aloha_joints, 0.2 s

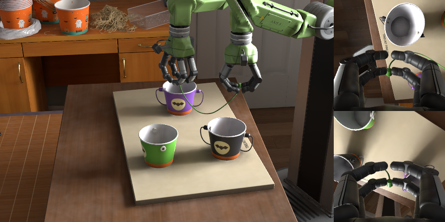R joints -27 33 48 22 138 122 -114, 606 67 190, 6 3 -100, 15 -99 -2, 3, tips 18 -10 131, 18 10 130, -18 12 131, -18 -12 131. L joints -1 -24 88 50 113 151 -94, 478 208 190, 1 7 -100, 86 -51 -2, 4, tips 19 10 130, 18 -10 131, -18 -11 131, -18 11 131. Torso joints 756. Base. Camera 1351 1366 924, -42 -77 -49, -87 49 -1
[-0.018, -0.414, 1.538, 0.878, 1.978, 2.631, -1.641, 0.03, 0.019, 0.010, 0.130, 0.018, -0.010, 0.131, -0.018, -0.011, 0.131, -0.018, 0.011, 0.131, -0.468, 0.571, 0.843, 0.381, 2.403, 2.134, -1.988, 0.03, 0.018, -0.010, 0.131, 0.018, 0.010, 0.130, -0.018, 0.012, 0.131, -0.018, -0.012, 0.131, 0.756, 0.000, 0.000, 0.000]

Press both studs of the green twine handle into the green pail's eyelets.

[-0.013, -0.389, 1.556, 0.848, 1.948, 2.668, -1.669, 0.03, 0.019, 0.009, 0.130, 0.018, -0.011, 0.131, -0.018, 0.007, 0.120, -0.018, -0.007, 0.120, -0.466, 0.578, 0.858, 0.378, 2.381, 2.165, -1.957, 0.03, 0.018, -0.010, 0.131, 0.018, 0.010, 0.131, -0.018, 0.003, 0.126, -0.018, -0.002, 0.125, 0.756, 0.000, 0.000, 0.000]
